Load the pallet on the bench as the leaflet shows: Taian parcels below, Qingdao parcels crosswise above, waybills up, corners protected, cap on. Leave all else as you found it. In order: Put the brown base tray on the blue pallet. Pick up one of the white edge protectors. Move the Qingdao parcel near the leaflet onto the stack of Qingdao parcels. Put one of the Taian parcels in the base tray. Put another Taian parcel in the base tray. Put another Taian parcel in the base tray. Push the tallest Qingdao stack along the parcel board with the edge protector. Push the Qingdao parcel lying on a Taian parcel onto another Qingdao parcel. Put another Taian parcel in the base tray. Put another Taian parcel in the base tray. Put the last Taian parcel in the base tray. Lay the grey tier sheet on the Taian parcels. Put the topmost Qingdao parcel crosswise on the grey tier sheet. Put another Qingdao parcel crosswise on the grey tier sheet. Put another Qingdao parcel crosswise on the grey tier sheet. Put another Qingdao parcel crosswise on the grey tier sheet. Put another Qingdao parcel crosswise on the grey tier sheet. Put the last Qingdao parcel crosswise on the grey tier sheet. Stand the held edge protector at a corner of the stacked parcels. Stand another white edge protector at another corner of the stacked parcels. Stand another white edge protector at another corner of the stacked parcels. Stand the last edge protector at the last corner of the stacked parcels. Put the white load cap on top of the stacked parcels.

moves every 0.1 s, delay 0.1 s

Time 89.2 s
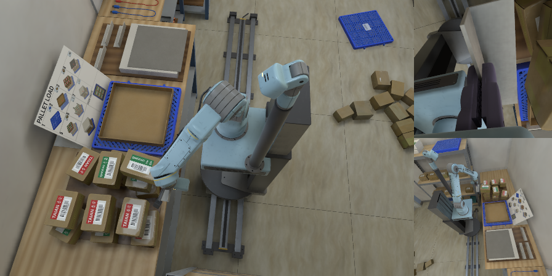C567 R466790320500600500401500516002e513687357

R475461486501500505500
R455483474502499510500
R444497466503499512500
R443500466503499513500
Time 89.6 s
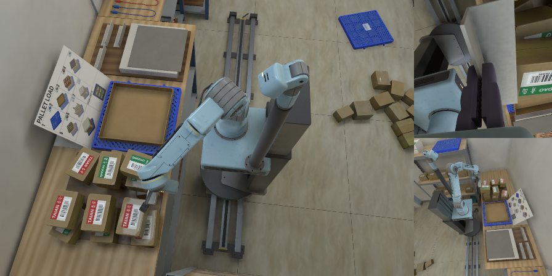C567 R449776310488599503402488515002e512689355

R443500467502499514500
R441501466502499514500
R442501466502498513500
R445504468502498513500
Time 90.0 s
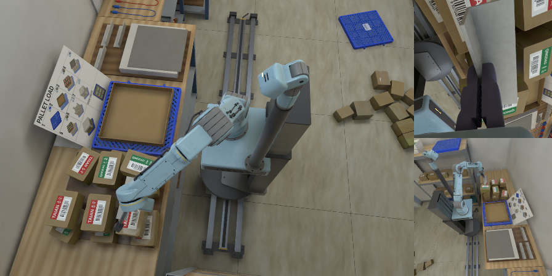C567 R428776298472596505405471514002e506698343

R459521476501499510500
R476540486501499506500
R489546494
R496542498
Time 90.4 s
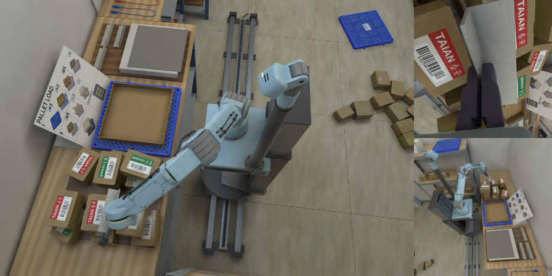C567 R413786289460592507409460511002e497713331

R500525500
hold
hold
hold
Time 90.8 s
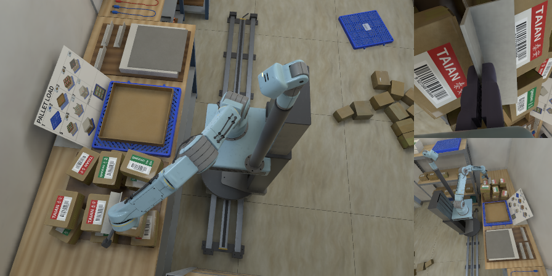C567 R412795289460592507409460511002e495717328

R500508500
R500515500
R499518500500501501500
R501515500
